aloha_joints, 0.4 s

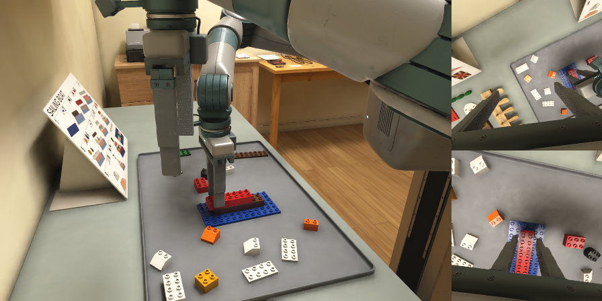R joints 104 -2 -109 91 -75 71 68, 535 125 855, 0 0 -100, 34 -94 0, 43. L joints 119 53 -96 97 109 -105 46, 573 350 1091, 0 0 -100, 0 -100 0, 128. Torso joints 607. Camera 487 804 1295, 3 -91 -42, -100 -4 0
[2.072, 0.918, -1.668, 1.698, 1.910, -1.827, 0.809, 1.00, 1.823, -0.029, -1.903, 1.588, -1.312, 1.238, 1.189, 0.33, 0.607]

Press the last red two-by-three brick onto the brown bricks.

[2.071, 0.918, -1.668, 1.697, 1.909, -1.827, 0.808, 1.00, 1.913, 0.047, -1.929, 1.619, -1.227, 1.233, 1.606, 0.33, 0.607]
